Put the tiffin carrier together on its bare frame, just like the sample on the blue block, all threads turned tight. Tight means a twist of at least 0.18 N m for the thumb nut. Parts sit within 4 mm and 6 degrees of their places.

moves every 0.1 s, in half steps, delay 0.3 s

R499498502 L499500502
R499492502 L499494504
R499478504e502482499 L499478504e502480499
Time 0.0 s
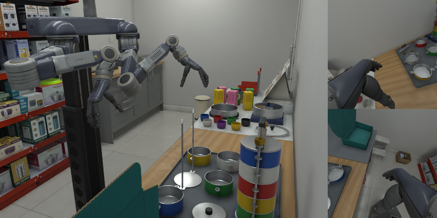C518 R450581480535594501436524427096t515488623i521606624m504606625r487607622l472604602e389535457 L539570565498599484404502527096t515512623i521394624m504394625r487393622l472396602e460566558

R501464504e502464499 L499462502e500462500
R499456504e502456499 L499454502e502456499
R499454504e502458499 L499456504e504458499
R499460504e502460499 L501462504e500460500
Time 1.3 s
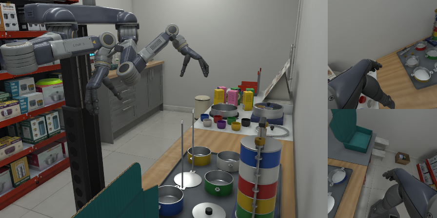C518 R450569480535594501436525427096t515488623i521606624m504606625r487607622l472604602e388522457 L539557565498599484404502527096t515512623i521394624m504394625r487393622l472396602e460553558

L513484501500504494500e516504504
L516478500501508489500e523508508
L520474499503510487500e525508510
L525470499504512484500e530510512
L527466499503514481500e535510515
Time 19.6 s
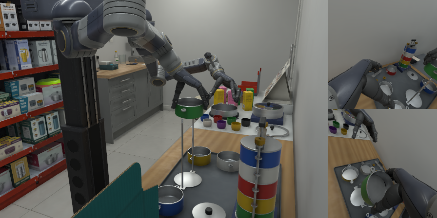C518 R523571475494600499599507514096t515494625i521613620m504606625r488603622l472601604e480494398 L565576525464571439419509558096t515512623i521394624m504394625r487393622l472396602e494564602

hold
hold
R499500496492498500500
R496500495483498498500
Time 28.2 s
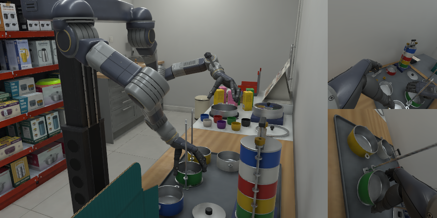C518 R523634472506595469597502525096t515496625i521611621m504605626r488603622l472601604e490541415 L565576525464571439419509558096t515512623i521394624m504394625r487393622l472396602e494564602

Rt500497499i500503498m500503498r500504499l500503499
Rt500497499i500503497m500504497r500505499l500503498
Rt500489495i500505496m500505497r500506497l501504497
Rt500491496i500502499m500503499l500506496
Rt500493497i500498502m500502500r500503498l499506497
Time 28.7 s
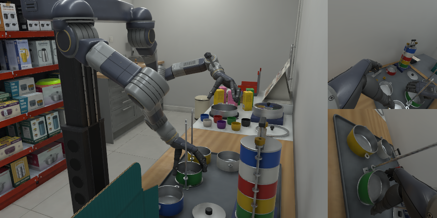C518 R523635472506595469597502525096t515493624i522614620m504607625r488606622l472603603e490542415 L565576525464571439419509558096t515512623i521394624m504394625r487393622l472396602e494564602

Ri500495504
Ri500494504l499504498
hold
hold
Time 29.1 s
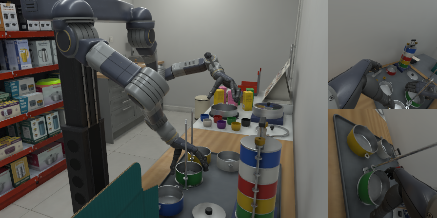C518 R523635472506595469597502524096t515484621i522617618m504612622r487612619l473605601e490542415 L565576525464571439419509558096t515512623i521394624m504394625r487393622l472396602e494564602

Rl500502498
Ri499497501
Rl499503498
Lt500503499i500496498m500498499
Lt500511495i500486493m500492496r500495498l500498499
Ri500497501l500501499 Lt500518489i500481488m500485491r500489494l499493495
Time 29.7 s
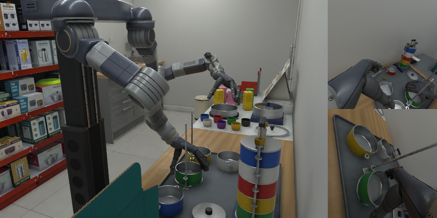C518 R523634472506595469597502524096t515483620i521612621m504612623r487612618l473608600e490541415 L565576525464571439419509558096t515512623i521394624m504394625r487393622l472396602e494564602

Lt504521485i500480486m500484489r500480487l498485488
Lt500514488i500486487m500484487r500484488l498483485
Lt501508493m500489491r500491492
Rl499503498 Lt497503497r500494494
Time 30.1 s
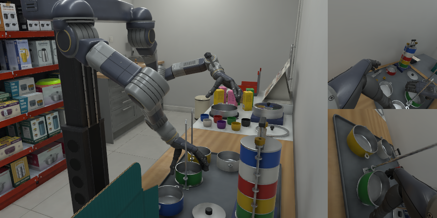C518 R523635472506595469597502525096t515483620i521612621m504612623r487612618l472610599e490541415 L565576525464571439419509558096t515526616i521381618m504383619r487386618l472392600e494564602

Lt499501499l499496495
R498494499 L495502495t499497503i500504504m500505504r500504504l502504505
R498468499l500500499 L489516476509498495500t500489509i500512510m500512510r500512509l502511511
R496438501l500499501 L482534455520496490500t500488510m500512510r500512510
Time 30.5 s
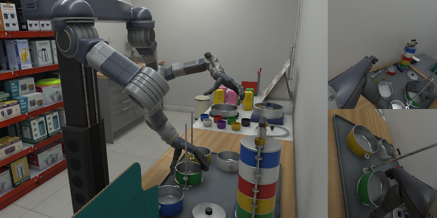C518 R523635472506595469597502524096t515483620i521612621m504612623r487612618l472609599e490541415 L565576525464571439419509558096t516536607i521371607m504370609r487372607l470377586e494564602

R496416501i500499500e509450479 L471552438530494488500t500489508i500513509m500512509r500511508l501505505e504506493
R498402499502500499500i500501500e508438477 L462566429537492484500t500493504i500506504m500506504r500505503l500504503e506508490
R499394498504502499500e501436473 L448574439540492479500t500495502i500505503m500505503r500504502
R497392497508504498500i500502500e489440466 L433580460544492478500t500496502i500503502r500502501
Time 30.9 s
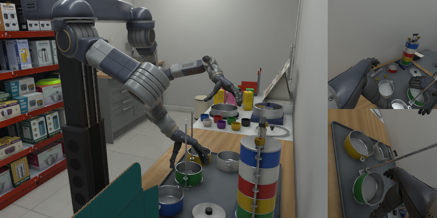C518 R523625472506595469597502524096t515483620i521609622m504612623r487612618l472610598e490538413 L563582519468578446418506557096t515526615i521381616m504381618r487382615l472387596e494565601

R494388491524508496500e460440445 L424578488544490478500t500501500m500503501e460516490
R489388482537512492500e425444421 L421572507539490477500t500495501i500508503m500505501e478490518
R474404457545514490500e386432409 L432572510536492480500t500501499i500501500m500501500e507478527
R457428433547514491500e352402412 L451574509531494483500t500498501i500499500m500499500e530484512
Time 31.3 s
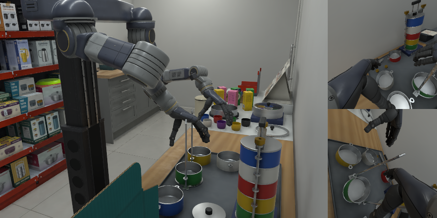C518 R523602472507597475597499522096t515483620i521611622m504612623r487612618l471610599e490524407 L551600508483595472415500553096t515519619i521387620m504387622r487387618l472392600e491569597

R446456409548514493500e322390432 L472562505522496488500t500501500i500496499e535490501
R445478397546514496500e303404462 L490548503512498492500e532494495
R451488389545514498500e303436493 L498528501505498496500e519498495
R462490384545514498500
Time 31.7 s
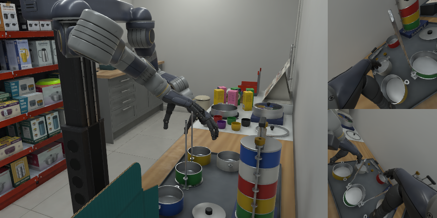C518 R517582461512599508599487510096t515483620i521612622m504612623r488612618l471610599e466507388 L539616511498600496412500548096t515519619i521389621m504388622r487387618l472392600e490566601

R482490381546514500500
R501488382546512500500
R515488388541510499500
R524490398537510500500
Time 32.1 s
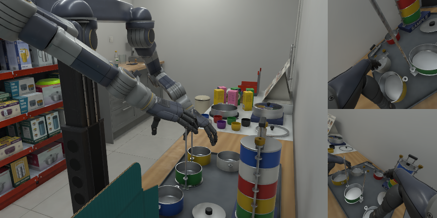C518 R508579437516591539599485493096t515483620i521612622m504612623r488612618l471610599e423493384 L539621511500600499412500547096t515518620i521388621m504388622r487387618l472392600e494565600

R523492423529508500500e516520491
R515494448521504501500
R503496474510502499500
R498498494
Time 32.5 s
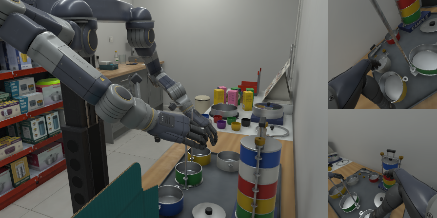C518 R513577413520575563598490481096t515483620i521612622m504612623r488612618l471610599e417493386 L539622511500600500412500547096t515518620i521388621m504388622r487387618l472392600e494566600

R499498502500500500500
hold
hold
hold
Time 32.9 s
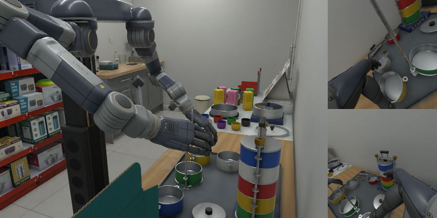C518 R514576408521570568597491479096t515483620i521612622m504612623r488612618l471610599e419496385 L539621511500600500412500547096t515518620i521388621m504388622r487387618l472392600e494566601

hold
hold
hold
hold
R499500504 L499500504
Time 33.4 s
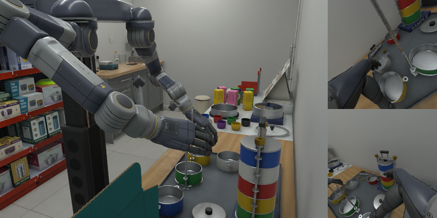C518 R514576408521570568597491480096t515483620i521612622m504612623r488612618l471610599e419495385 L539621511500600500412500547096t515518620i521388621m504388622r487387618l472392600e494566600

R500500506 L502500506
hold
L499500502
hold
R499498502
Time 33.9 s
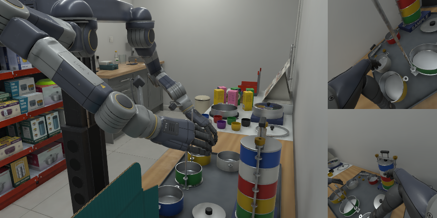C518 R514576409521570568598491480096t515483620i521612622m504612623r488612618l471610599e419496384 L539621512500600500412500547096t515518620i521388621m504388622r487387618l472392600e494565601

L499508502
L499526502502502499500
L498542501e518496497
L498548501500500500500e522496496
L499544502e509502495
L499532502
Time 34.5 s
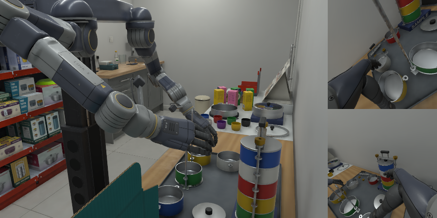C518 R514576409521570568597491480096t515483620i521612622m504612623r488612618l471610599e419496384 L539624512500600500412500547096t515518620i521388621m504388622r487387618l472392600e494565601

R499498502 L499522502
L499518502
L498514501
hold
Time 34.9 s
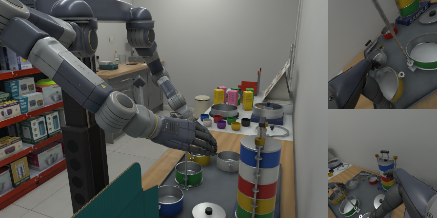C518 R514576409521570568597491480096t515483620i521612622m504612623r488612618l471610599e419496385 L539634512500600500412500547096t515518620i521388621m504388622r487387618l472392600e497565600

Lt500495503i500506503m500505503r500505503l500507504
hold
Li500506503m500505503r500505503
Lt500494502m500506501r500506501l500505503
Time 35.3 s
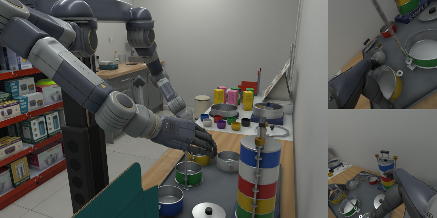C518 R514576409521570568597491480096t515483620i521612622m504612623r488612618l471610599e419496384 L539637512500600500412500547096t515518620i521388621m504388622r487387618l472392600e496566599

L499500502t500499500i500501500m500506500r500506501l500506503
Li500501500r500505500
Li500501500m500505500r500505500
Lm500505500r500504500l500503501
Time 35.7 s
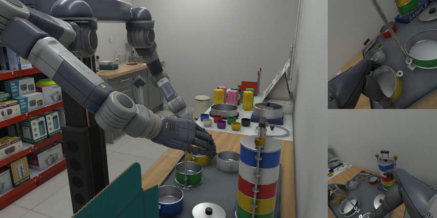C518 R514576409521570568597491480096t515483620i521612622m504612623r488612618l471610599e419496384 L539637512500600500412500547096t515515622i521392623m504394625r488393621l473403606e496566599

Lm500505500r500505500l500503501
Lt500489503i500506502m500502500r500502500l499494497
Lt500477505i500512504m500505501
Lt500466505i499518505m500509501
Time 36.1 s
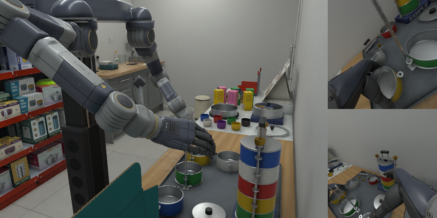C518 R515576409521570568597491480096t515483620i521612622m504612623r488612618l471610599e419496384 L539637512500600500412500547096t515516621i521393624m504400625r488401622l473409608e496566599

Ll500497499
Lt501463505i499520504m500515500r500504500l501502502
Lt501464505r500505500
Lr500505501
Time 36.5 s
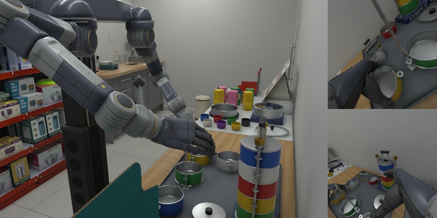C518 R514576409521570568597491480096t515483620i521612622m504612623r488612618l471610599e419496384 L539637512500600500412500547096t515513622i521395625m504399625r488402622l472402605e496566599

hold
hold
L499478502
L499452502
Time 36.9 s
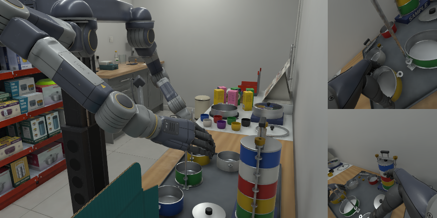C518 R514576409521570568597491480096t515483620i521612622m504612623r488612618l471610599e419496384 L539636512500600500412499547096t515514622i521397625m504400625r487403622l473406608e496566599

L498430501500496500500
L498412501500494500500
L498398501500492500500
L498390501500492500500t499464504i498516503m502516499r501504500l499499500
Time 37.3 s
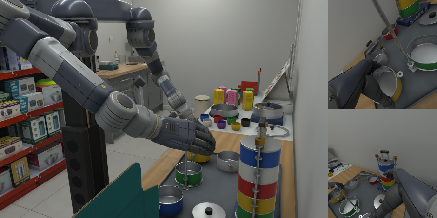C518 R515576409521570568597491480096t515483620i521612622m504612623r488612618l471610599e419496384 L539630512500600501412500547096t516512623i522398625m503399625r487403622l473407608e497565600

L498388501500492500500
L500388500500492500500
L500386500500490500500
L500388500500490500500t498465504m502517500r502505501
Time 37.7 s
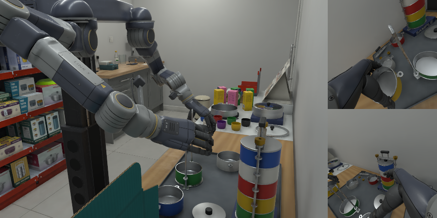C518 R514576409521570568597491480096t515483620i521612622m504612623r488612618l471610599e419496384 L539606512500600500409499541096t516512623i522398625m503399625r487402622l473406607e499564600

L500398494502492499500e564516422
L504406482502492499500e604480426
L511420458500490500500e637438423
L519436426500490500500e634422405
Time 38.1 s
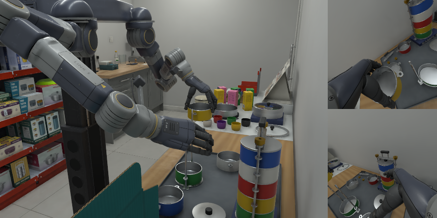C518 R514576409521570568597491480096t515483620i521612622m504612623r488612618l471610599e419496384 L539582511500600500406500535096t515512623i522398625m503399625r487402622l472406607e505569590

L511450404500490500500e621400395
L492460394500490500500e602382395
L462466405499490498500e581364395
L433470421498490499500e555356392
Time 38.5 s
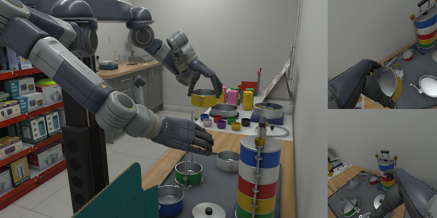C518 R515576409521570568598491480096t515483620i521612622m504612623r488612618l471610599e419496384 L542565499499600501404499528096t515512623i522398625m504399625r487402622l472406607e531559572

L421486439498490501500e526386398
L423510453498490501500e498430403
L449534472498490501500e494460439
L481550491e499470480
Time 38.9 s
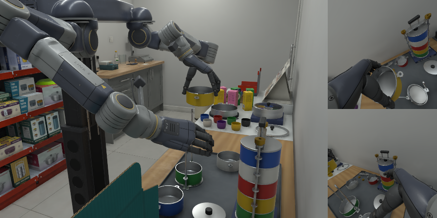C518 R515576408521570568597491480096t515483620i521612622m504612623r488612618l471610599e419496385 L533559478500600501402500520096t515512623i522398625m504399625r487402622l472406607e550529548

L499552502498498501500e501472498
L502544506e502480501
L500526506t498466504i497516503e500490500
L499508502500500500500e499494498
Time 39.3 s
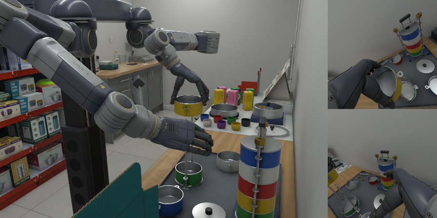C518 R514576408521570568597491480096t515483620i521612622m504612623r488612618l471610599e419495385 L524567472500600501401500515096t515512623i522398625m504399625r487402622l472406607e550518534

hold
hold
L499498504
hold
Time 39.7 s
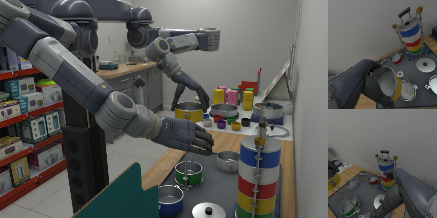C518 R514576409521570568598491480096t515483620i521612622m504612623r488612618l471610599e419496385 L524573473500600500401500514096t515512623i521398625m504399625r487402622l472406607e550515533

hold
hold
L499502502496500499500e501494504
L497506505491500498500e502486506
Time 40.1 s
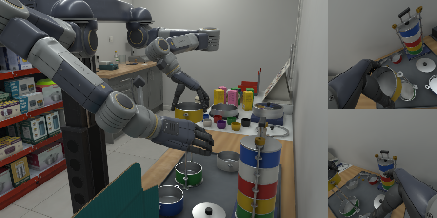C518 R514576409521570568597491480096t515483620i521612622m504612623r488612618l471610599e419495385 L524572473500600500401500514096t515512623i521398625m504399625r487402622l472406607e550515534

L497510505
L499512504e500492500
L501512502498500501500e500492500
L501512502
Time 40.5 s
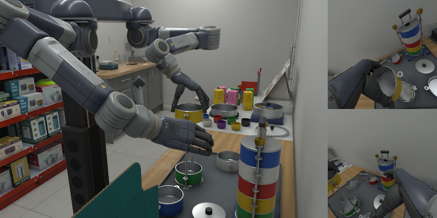C518 R514576408521570568597491480096t515483620i521612622m504612623r488612618l471610599e419495385 L524574473500600497401501514096t515512623i521398625m504399625r487402622l472406607e550513534

L499514504
L499512504
hold
L497500503t499467505i497515503m502518500
